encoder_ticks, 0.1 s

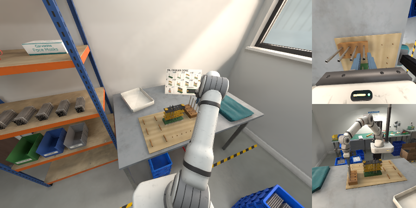R joints 35 48 68 0 64 -133, 610 -383 981, 0 0 -100, -99 -14 0, 19. Torso joints 518. Base. Camera 7 131 1559, 75 -17 -64, -22 -98 0
2444,2588,2823,2047,2781,534,19,518,0,0,2048

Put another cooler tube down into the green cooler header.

2444,2587,2826,2047,2779,534,0,518,0,0,2048
